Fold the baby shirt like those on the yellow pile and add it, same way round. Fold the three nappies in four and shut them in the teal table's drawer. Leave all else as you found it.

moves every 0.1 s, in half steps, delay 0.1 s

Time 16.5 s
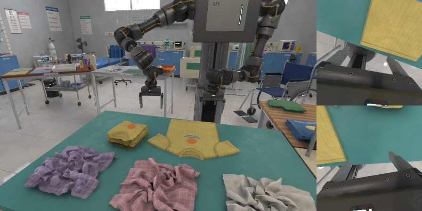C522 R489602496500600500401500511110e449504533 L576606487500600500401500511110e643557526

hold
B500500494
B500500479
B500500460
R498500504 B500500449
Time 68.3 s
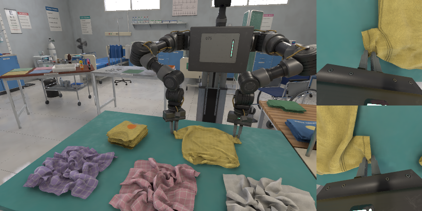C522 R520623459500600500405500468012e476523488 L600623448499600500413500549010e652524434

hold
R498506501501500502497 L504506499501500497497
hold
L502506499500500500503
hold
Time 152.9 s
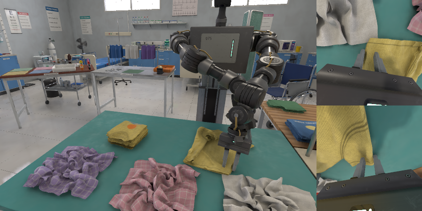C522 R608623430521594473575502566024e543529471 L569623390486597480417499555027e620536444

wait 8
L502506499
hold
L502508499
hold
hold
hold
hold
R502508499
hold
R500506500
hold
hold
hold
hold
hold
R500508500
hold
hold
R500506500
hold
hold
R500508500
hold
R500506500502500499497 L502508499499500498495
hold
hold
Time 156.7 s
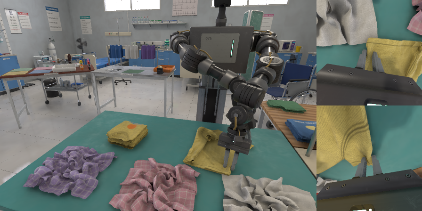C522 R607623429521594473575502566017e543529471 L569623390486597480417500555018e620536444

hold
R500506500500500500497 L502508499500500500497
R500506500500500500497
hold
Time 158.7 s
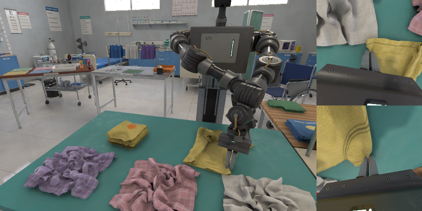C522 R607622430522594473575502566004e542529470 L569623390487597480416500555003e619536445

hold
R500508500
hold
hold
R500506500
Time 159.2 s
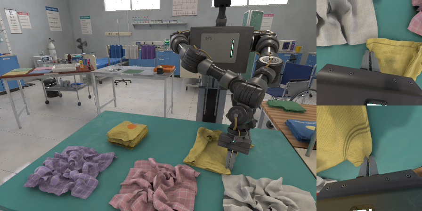C522 R608622430522594473575502566004e542529470 L569623390486597480416500555003e620536445

hold
R500508500
hold
hold
R500506500
hold
R500508500
hold
hold
hold
R500506500
hold
hold
R500508500
hold
hold
R500506500
hold
R500508500
hold
hold
hold
R500506500
hold
hold
R500508500
hold
hold
R500506500
hold
R500508500
hold
hold
R500506500
hold
R500508500
hold
hold
hold
R500506500
hold
hold
R500508500
hold
hold
R500506500
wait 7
R499502498
hold
hold
hold
hold
R499502498
hold
hold
hold
R499502498500500500504
hold
R500502500500500500495
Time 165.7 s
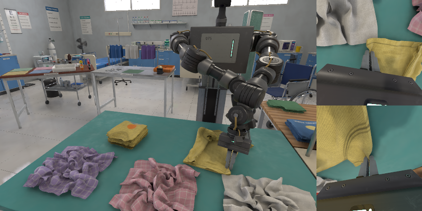C522 R607622429522594473575502566004e542529470 L569623390486597480416500555003e620536445

hold
hold
hold
R501502497
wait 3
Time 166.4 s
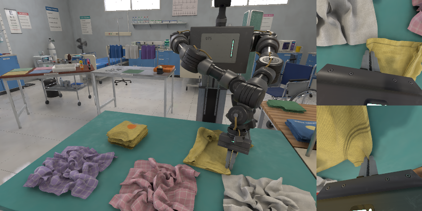C522 R607622429522594473575502566003e542529470 L569623390486597480416500555003e620536445

R498500501502502499500 L506504498
R497498503 L507502497499498498500
R494492502503506497500 L511500496499496496500
R494484502503506497500 L511496496499494496500
R490478502502508495500 L513492495497494497500
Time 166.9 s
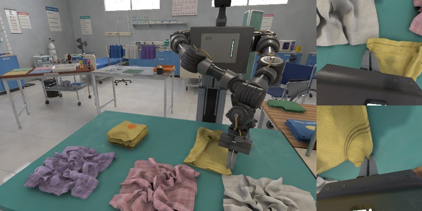C522 R607622430522594474576501565003e541528470 L570623390487597479416500554003e620536444

R489476504502508495500 L510490494497494497500
R487478505502512495500 L510488494497496497500
R489476504502512495500 L509488494497494497500
R487478505504512494500 L507488497496494495500
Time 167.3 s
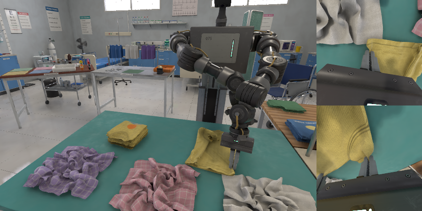C522 R605618430523594474579497561003e537526470 L572621389490597477414503551003e622535443

R487480505504512494500 L504490499
R485482506504512494500 L502490499496496495500
R485484506502512493500 L500490500496498495500
R483484507503514490500 L498490501496498495500
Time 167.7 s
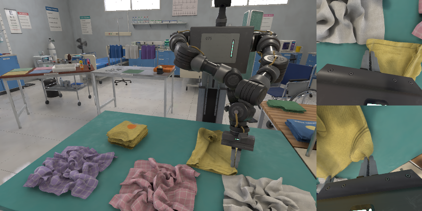C522 R603614431525593474584493554003e532525469 L573619388493597475413506548003e623534443

R484484508503516490500 L496490501496498495500
R481484507503516490500 L496490501496496495500
R481484507503516490500 L494490502493496494500
R480484510503516490500 L496490501
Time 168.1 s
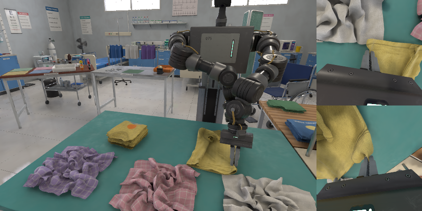C522 R599611433527592473588488546003e526525469 L573617388496596472412510547003e621533443

R478486511504518488500 L494492502496498495500
R478488511504518488500 L494492502496498495500
R478492511504518488500 L493494503495498493500
R480494510505518490500 L493494503495498493500
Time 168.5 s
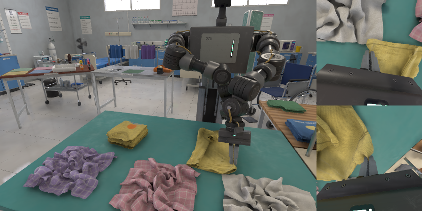C522 R596608434531591471591480536003e518525470 L572616389500595470412514545003e619532444

R480496510505516490500 L494496502495496493500
R480498510505516490500 L494498502496496495500
R478500509503516490500 L493500503496496495500
R477502511503518490500 L493500503496496495500
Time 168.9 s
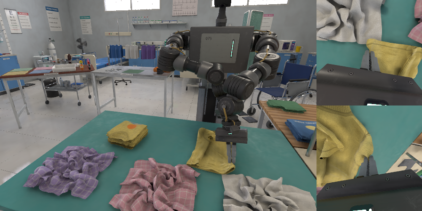C522 R592607436534589470593473525003e511527472 L571615389504594467411519543003e615532445

R474504510503518490500 L491500504495496493500
R475506512505518490500 L491500504497496493500
R475506512505518490500 L489502504497496493500
R474506510503518490500 L489502504496496495500
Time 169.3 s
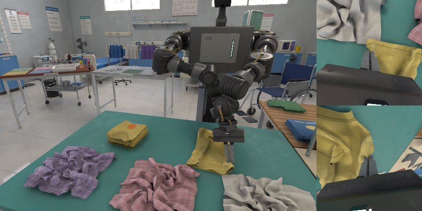C522 R587608438536588468593467514003e504530475 L569615390508593465411523540003e610532449

R477506511503516490500 L489502504496496495500
R480506508503514490500 L491500504496496495500
R481504507502512493500 L493500505496496495500
R485504506500510494500 L495500504
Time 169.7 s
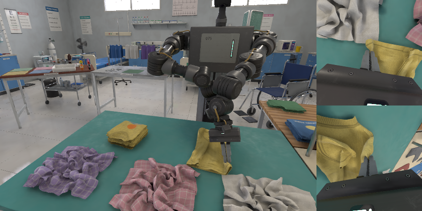C522 R583609440538586465592461504003e498533478 L567615391512592464411526537003e602532454

R490504506500508496500 L496500501499498496500
L498500501e479500517
Le492500507
hold
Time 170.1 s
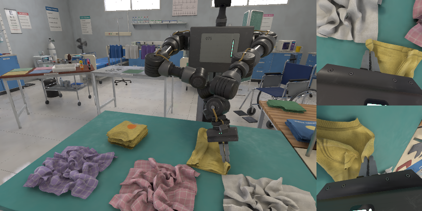C522 R580610441538585464591459499003e494535480 L566615391514592463411528536003e596532458

hold
hold
hold
R506502498501498502500 L500500500501500502500
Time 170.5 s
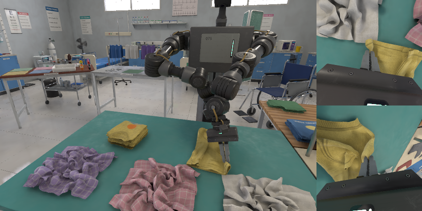C522 R580610441538585464591459499003e494535480 L566615391515592463411529536003e597532458

R512504493500494504500 L504502499
R519506488499492509500 L506502498501502504500
R523508487497490510500 L509504496501502504500
R523508487497490510500 L507502497500502506500
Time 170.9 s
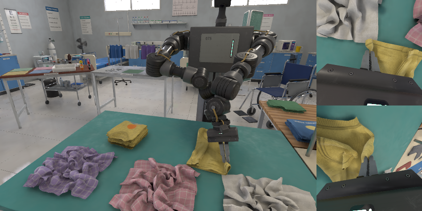C522 R582610440537586465592461502003e497535478 L566616391513592463411527536003e600532456

R523510487497488510500 L507504497502502506500
R521508487499490509500 L506502500501502504500
R519508488499490509500 L506502498501502504500
R513506490 L504502500
